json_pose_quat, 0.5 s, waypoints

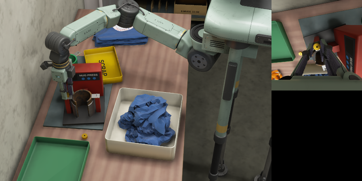R 717 290 129, 0 0 -100, 4 -100 0, 21. Base. Camera 31 1442 1354, 24 -69 -68, -95 -30 -2
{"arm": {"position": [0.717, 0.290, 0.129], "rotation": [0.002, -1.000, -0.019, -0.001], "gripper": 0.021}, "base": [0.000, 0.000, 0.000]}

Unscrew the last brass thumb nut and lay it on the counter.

{"arm": {"position": [0.716, 0.289, 0.129], "rotation": [0.002, -0.816, -0.579, 0.000], "gripper": 0.018}}
